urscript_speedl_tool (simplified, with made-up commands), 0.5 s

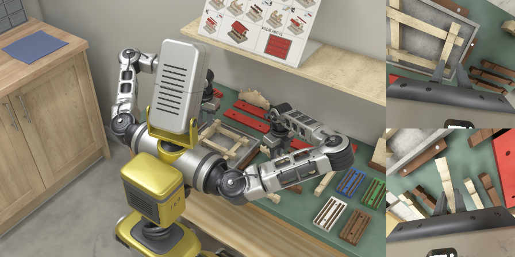R 255 1142 1117, -1 100 1, 81 0 58, 17. L 0 1115 1293, -1 100 -1, -87 0 50, 28. Base. Camera 1198, -3 66 75, 100 4 0

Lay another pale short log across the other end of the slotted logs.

right: speedl(in_tool([0.118, -0.051, -0.045, 0.00, 0.04, 1.10]), a=5)
right: rq_move(255)
left: speedl(in_tool([-0.068, 0.126, 0.003, 0.01, 0.00, -1.01]), a=5)
left: rq_move(189)
set_base([0.000, 0.000, 0.000])
